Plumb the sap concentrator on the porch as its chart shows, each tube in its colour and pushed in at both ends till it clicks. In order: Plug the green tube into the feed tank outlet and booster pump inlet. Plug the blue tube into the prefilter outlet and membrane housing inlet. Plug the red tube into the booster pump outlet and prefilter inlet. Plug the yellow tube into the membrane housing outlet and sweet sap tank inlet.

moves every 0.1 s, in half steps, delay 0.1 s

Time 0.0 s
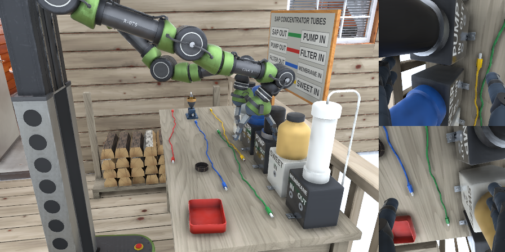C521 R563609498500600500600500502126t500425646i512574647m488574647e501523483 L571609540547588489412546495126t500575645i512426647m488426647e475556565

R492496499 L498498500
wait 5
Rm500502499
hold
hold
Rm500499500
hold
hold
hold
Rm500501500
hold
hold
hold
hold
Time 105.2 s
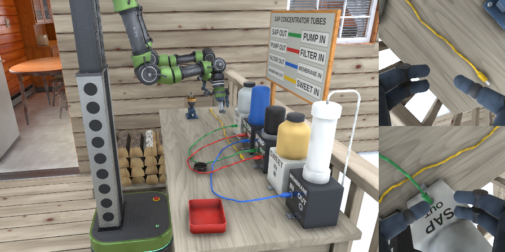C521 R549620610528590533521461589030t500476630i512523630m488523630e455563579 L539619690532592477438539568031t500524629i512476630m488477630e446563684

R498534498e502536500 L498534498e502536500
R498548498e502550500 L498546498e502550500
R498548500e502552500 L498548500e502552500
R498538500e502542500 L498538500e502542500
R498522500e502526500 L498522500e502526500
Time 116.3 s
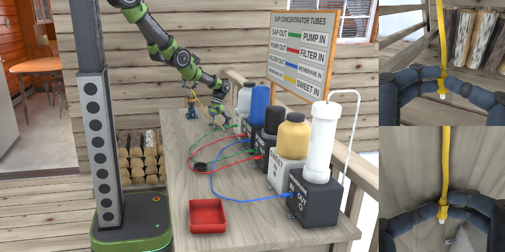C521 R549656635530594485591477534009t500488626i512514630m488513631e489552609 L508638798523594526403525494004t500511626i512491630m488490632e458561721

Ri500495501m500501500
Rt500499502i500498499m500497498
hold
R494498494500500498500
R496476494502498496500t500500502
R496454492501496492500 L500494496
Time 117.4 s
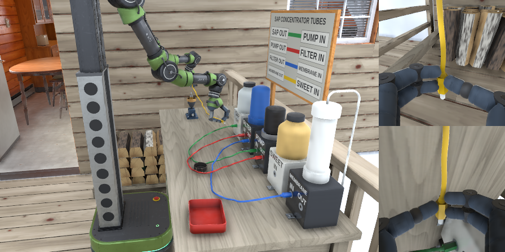C521 R548643631541591490585467541007t500487628i512511629m488511631e471566596 L511632793526592528404528498004t500511626i512491630m488490632e455565715

R486404433502468474500i500496498 L531414422511518489500t500481485i500517488m500520486
R486404431502468476500t500506497i500496498m500493497 L527416418511520489500t500479483i500519486m500522484
R481406429502466476500t500506497i500495497 L525418416509522489500
R479406425503466478500t500507497m500493496 L519420413509522489500
R479408423503466480500i500494497m500492495 L514422409509524489500i500519487
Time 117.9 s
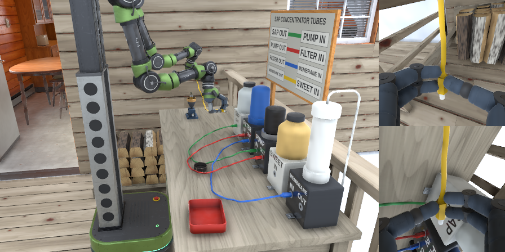C521 R546623618557582505565451558006t500488627i512511630m488511631e452574581 L519613776537588531407534514003t500511626i512491630m488490631e448571702

R481416429501468482500 L509432413507524490500
R482432439501474486500t500508496i500493497m500491495 L505444426505522492500
R485454459499482490500 L503462450504516494500
R493476478t500509495i500492496m500490494 Lt500481485i500518488m500521486
L499494492t500484488i500515490m500518488
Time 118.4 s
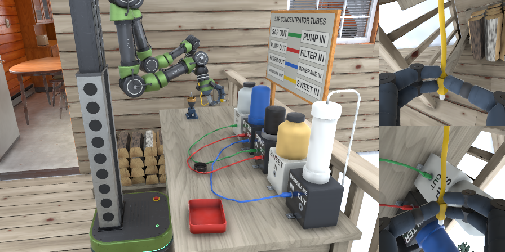C521 R543606604564574520545443569005t500489627i512510630m488511631e438576573 L521599759547583529413539531003t500511626i512491630m488490631e442573693

Rt500510494i500491495m500489493 Lt500485490i500514491m500516489
R498498500
L498498498
Rt500511494m500487493
Rt500511493i500490494 B500498500
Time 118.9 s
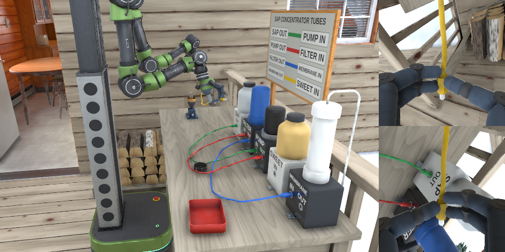C521 R543605603564574520543443570004t500489627i512510630m488511631e437576572 L522599758548583529414539532003t500511626i512491630m488490632e441574693

B500493500
Rt500512492i500489493m500486491 B500486500
R500500494 B500478500
B500470500
Rt500513492i500488493m500485491 B499463500
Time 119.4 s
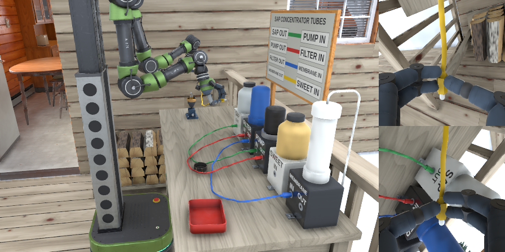C521 R543605599564574520543443570004t500490627i512510630m488511632e438576567 L522599754548583528414539532003t500511626i512491630m488490632e442574687

Rt500514491m500484490 B499457500
B499451500
Rt500515490i500487492 B500445500
B500440500
Rt500515489i500486491m500483489 B500436500
